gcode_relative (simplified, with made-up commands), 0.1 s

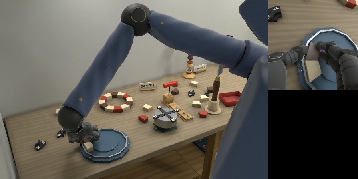R 753 115 864, 27 -55 -79, -71 -66 22, 22, tips 0 -24 176, 15 17 176, -15 25 179. Base. Camera 5 887 1717, 46 -74 -49, -85 -53 0

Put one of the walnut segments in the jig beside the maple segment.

G91 G1 X0.3 Y0.6 Z0.7 A0.0 B0.0 C0.0 S21.0
M100 (thumb) 0.0 -2.6 0.5
M100 (index) 0.0 1.1 0.0
M100 (middle) 0.0 4.0 1.0
